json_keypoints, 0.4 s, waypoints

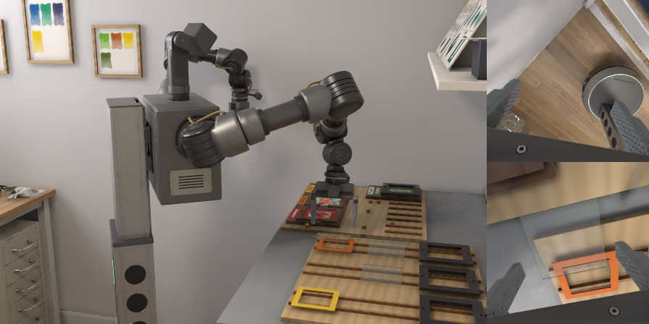R 476 -177 61, -13 -20 -97, 85 -53 0, 110. L 377 515 231, 0 0 -100, 0 -100 0, 110. Base. Camera -221 -1693 650, 26 94 -23, 96 -27 -1
{"right": {"points": [491.1, -152.6, 177.4, 420.6, -142.4, 61.0, 530.5, -211.8, 61.0]}, "left": {"points": [376.5, 514.6, 350.8, 376.6, 449.6, 230.8, 376.6, 579.6, 230.8]}, "base": [0.0, 0.0, 0.000]}

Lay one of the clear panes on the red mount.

{"right": {"points": [490.5, -152.0, 144.7, 420.5, -141.2, 28.1, 529.6, -211.8, 28.5]}, "left": {"points": [376.8, 514.6, 350.6, 376.8, 449.6, 230.6, 376.8, 579.6, 230.6]}}
